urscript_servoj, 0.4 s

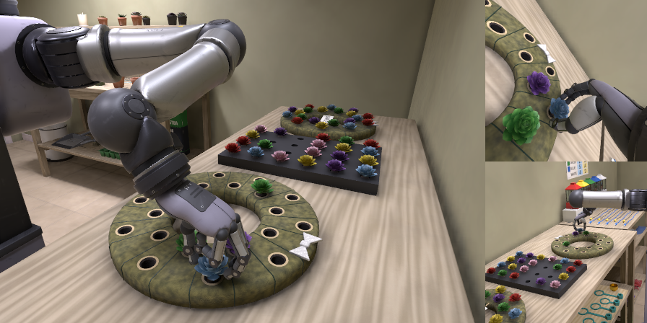R joints 103 61 -89 119 128 -81 -101, -89 -543 918, 0 0 -100, 6 -100 0, 38, tips 12 11 104, 20 62 105, 5 62 105, -8 36 48. Torso joints 769. Base. Camera -339 -690 1177, 84 37 -39, 40 -91 1
servoj([1.7944, 1.0680, -1.5480, 2.0805, 2.2413, -1.4182, -1.7693])
rq_move(136)
set_thumb([0.012, 0.011, 0.104])
set_index([0.020, 0.062, 0.105])
set_middle([0.005, 0.062, 0.105])
set_ring([-0.008, 0.036, 0.048])
set_torso([0.769])
set_base([0.000, 0.000, 0.0000])

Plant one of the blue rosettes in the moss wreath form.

servoj([1.7956, 1.0696, -1.5407, 2.0810, 2.2457, -1.4126, -1.7757])
rq_move(133)
set_thumb([0.012, 0.010, 0.104])
set_index([0.019, 0.063, 0.105])
set_middle([0.005, 0.064, 0.105])
